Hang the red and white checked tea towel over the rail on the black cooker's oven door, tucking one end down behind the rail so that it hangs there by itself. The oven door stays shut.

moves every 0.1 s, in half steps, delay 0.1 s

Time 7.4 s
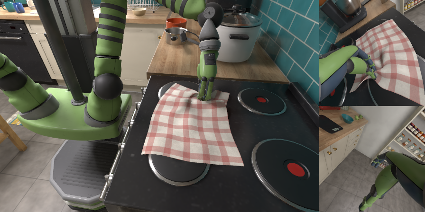C540 R375548262500600500485500401118t515472641i523610644m506610644e347519374 L536593381500599511497489599001t512465646i522449642m506448643e462512449

Lt505472495i497516493m500509496
hold
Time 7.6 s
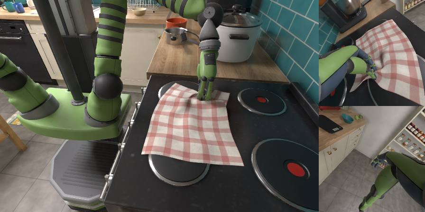C540 R375548262500600500485500401118t515472641i523610644m506610644e347519374 L536593381500599511497489599001t512466646i523450643m506449643e462512449

hold
Lt505471495
L498506504t505470495i496516493m499509496
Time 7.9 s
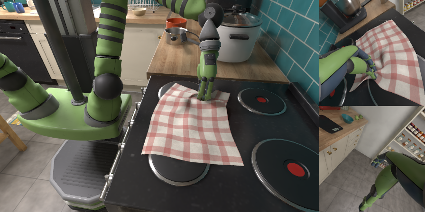C540 R375548262500600500485500401118t515472641i523610644m506610644e347519374 L536593381500599510498490599001t512466646i523450642m506449643e462512449

L499506506
L503500513
L510496522
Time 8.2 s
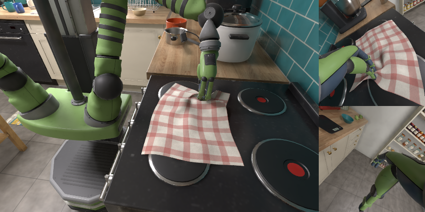C540 R375548262500600500485500401118t515472641i523610644m506610644e347519374 L536593381500599510498490599001t512466646i522450643m506449643e462512449

L520492541503506500500i498516493
L531488557507514499500e513500497
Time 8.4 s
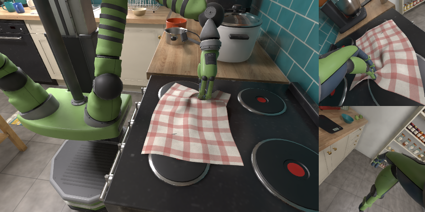C540 R375548262500600500485500401118t515472641i523610644m506610644e347520374 L537593382500599511498489599001t511466646i521451643m506449643e462512450

L546490566512526498500
L560492565514536499500m500511495
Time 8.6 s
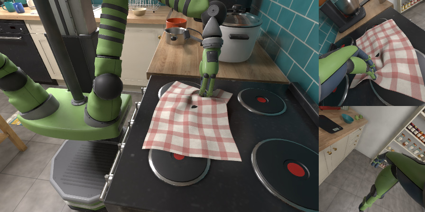C540 R375548262500600500485500401118t515472641i523610644m506610644e347520374 L540592387500599512502488599001t512466646i522451643m506448644e463513450

L574496548514544499500
L585496532513548497500
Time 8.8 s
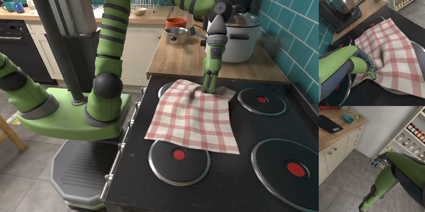C540 R375548262500600500485500401118t515472641i523610644m506610644e347519374 L544592392502599516511484598001t512466646i522451643m506448644e466513449

L590498510513550497500i497516492
L589498495512552496500
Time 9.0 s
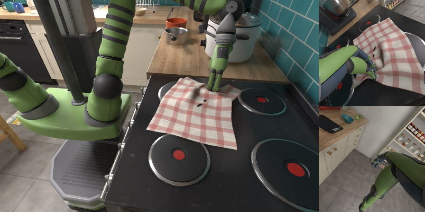C540 R375548262500600500485500401118t515472641i523610644m506610644e347519374 L551591394504598518523481595001t512466646i523451643m507448644e472513446

L586498482512552496500
L581498476509552495500t505469495i496516493e578506399
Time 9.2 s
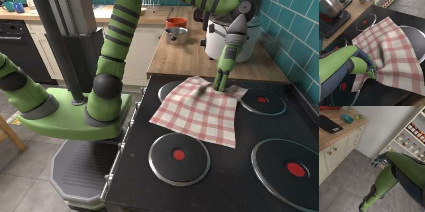C540 R375548262500600500485500401118t515472641i523610644m506610644e347519374 L558592394507598520536478591001t512466646i523452643m507448644e479514441

L570496469506548495500e566508406
L559496465503542495500e559514427
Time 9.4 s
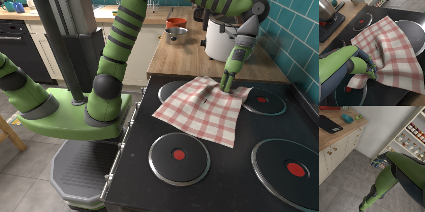C540 R375548262500600500485500401118t515472641i523610644m506610644e347519374 L565592392511597521547476585001t512466646i523452643m507448644e486514434

L548494461502540496500e556522452
L542496453500540497500e564534477
